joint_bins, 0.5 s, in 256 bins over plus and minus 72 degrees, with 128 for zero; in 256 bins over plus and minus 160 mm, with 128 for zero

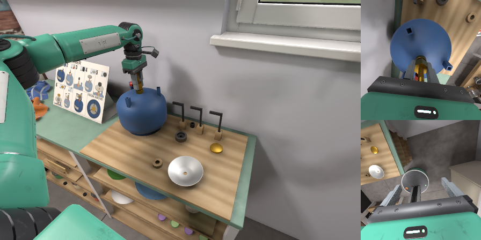R joints 145 41 -114 101 -49 98 -126, 488 -207 435, 0 0 -100, 0 -100 0, 110. L joints 120 58 -120 73 -75 91 109, 640 534 234, -1 0 -100, -99 -14 0, 29. Torso joints 570. Base. Head 29 38. Camera 131 43 573, 69 38 -62, 48 -88 0

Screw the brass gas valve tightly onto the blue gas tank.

128 128 128 128 128 128 128 255 125 128 133 128 125 130 29 0 127 128 128 128 128 128
